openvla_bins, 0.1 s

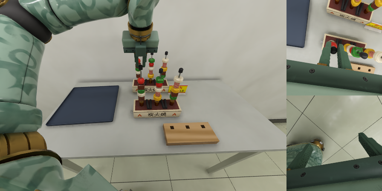R 505 556 398, 0 74 67, 87 33 -37, 110. L -11 -133 397, -2 42 91, 100 -2 4, 16. Base. Head 30 42. Camera 1277, 0 -74 -67

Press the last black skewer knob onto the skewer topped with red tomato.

128 128 128 128 128 128 255 128 130 130 128 128 128 0 128 128 128 128 128
